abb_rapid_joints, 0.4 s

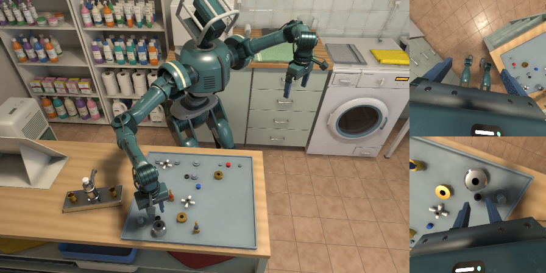R joints 60 75 -53 67 80 -95 6, 427 -601 934, -1 0 -100, -30 -95 0, 36. L joints 122 18 -96 69 -63 105 -127, 494 86 1191, 0 0 -100, 0 -100 0, 110. Torso joints 382. Base. Camera 995 -834 1837, -56 48 -68, 66 75 -2
T_ROB_R: MoveAbsJ [60.3,75.2,-52.9,66.7,80.2,-95.0,6.1], vmax, fine, tool0;
T_ROB_R: g_MoveTo 35.5;
T_ROB_L: MoveAbsJ [121.9,18.0,-95.7,68.9,-62.9,104.7,-127.0], vmax, fine, tool0;
T_ROB_L: g_MoveTo 110.0;
Set_torso [382.5];
Set_base [0.0,0.0,0.0];

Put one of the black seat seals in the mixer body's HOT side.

T_ROB_R: MoveAbsJ [54.3,76.0,-54.0,68.2,82.2,-88.5,7.0], vmax, fine, tool0;
Set_base [0.1,0.1,0.0];
